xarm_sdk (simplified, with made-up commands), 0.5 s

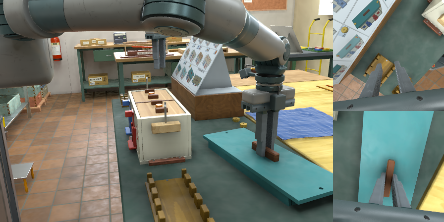R 630 -459 47, 0 0 -100, 100 3 0, 17. L 575 215 187, 0 0 -100, -81 -59 0, 33. Base. Camera 131 -1086 393, 32 90 -29, 94 -35 -3
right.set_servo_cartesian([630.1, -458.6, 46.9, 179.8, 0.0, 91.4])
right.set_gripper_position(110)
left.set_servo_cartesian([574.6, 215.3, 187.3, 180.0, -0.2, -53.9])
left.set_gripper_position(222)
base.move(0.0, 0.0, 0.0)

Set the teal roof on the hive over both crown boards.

right.set_servo_cartesian([631.1, -458.4, 86.7, 179.8, 0.1, 91.5])
right.set_gripper_position(2)
left.set_servo_cartesian([574.9, 215.0, 187.3, 180.0, -0.2, -53.9])
base.move(0.1, 0.0, 0.0)
